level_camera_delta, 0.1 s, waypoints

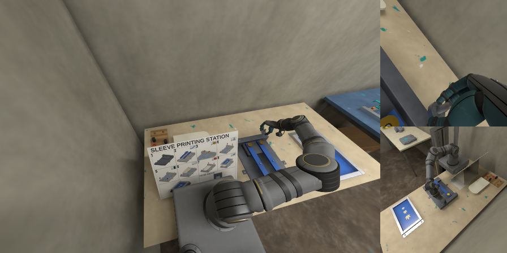R 470 641 492, -1 100 0, -37 -1 93, 20, tips 13 21 104, 18 55 105, 3 53 105. Base. Camera 736, 0 77 64, 100 0 0

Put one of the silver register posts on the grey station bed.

R517518499500500499486t501510498i500494499m500498499 B500500500
